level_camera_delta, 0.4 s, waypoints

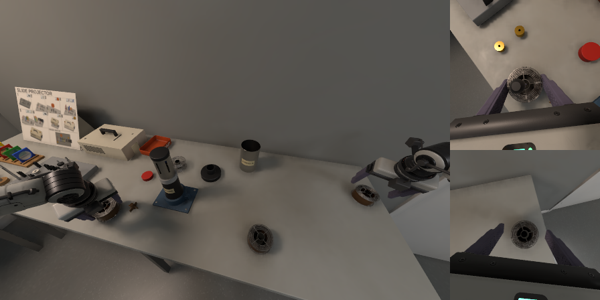R 562 483 336, 22 92 32, 82 0 -57, 104. L -437 523 272, -29 92 27, 69 0 72, 78. Base. Head 7 41. Camera 554, 0 66 75, 100 0 0

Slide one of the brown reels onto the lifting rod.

R500500500 L500505500500500500524 B500500500
